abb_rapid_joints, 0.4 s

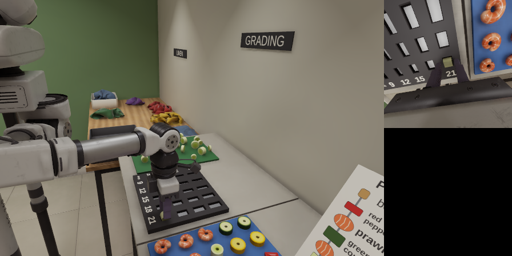R joints 104 102 -88 124 -79 85 19, 538 -261 41, 0 0 -100, 1 -100 0, 31. Torso joints 635. Base. Camera 408 -770 492, 35 87 -36, 93 -36 3
MoveAbsJ [104.1,102.2,-88.3,124.3,-79.1,84.6,19.4], vmax, fine, tool0;
g_MoveTo 30.9;
Set_torso [634.9];
Set_base [0.0,0.0,0.0];

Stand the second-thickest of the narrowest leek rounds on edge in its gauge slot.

MoveAbsJ [100.2,105.8,-83.5,129.3,-73.8,85.1,31.1], vmax, fine, tool0;
Set_base [0.0,-0.2,0.0];
